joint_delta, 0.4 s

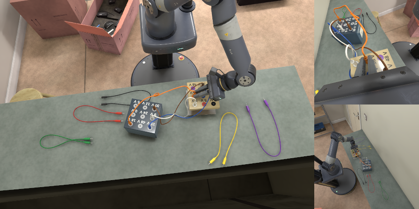R joints -36 55 81 -36 82 147, 451 124 123, -4 -75 -66, -100 5 0, 10. Torso joints 546. Base. Camera 811 -22 968, -36 -4 -93, 9 99 -8

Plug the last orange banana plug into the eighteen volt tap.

R511491517511460496490 T499 B500500500
